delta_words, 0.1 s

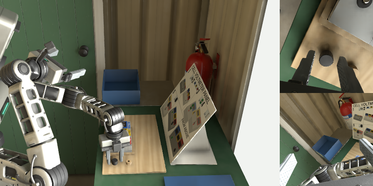R -222 416 915, 46 23 86, 80 32 -51, 110. L -82 850 946, 0 100 0, 94 0 33, 40. Camera 880, 1 50 87, 100 -2 0

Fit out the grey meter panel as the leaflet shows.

R right 0 L down 4 tipright 1
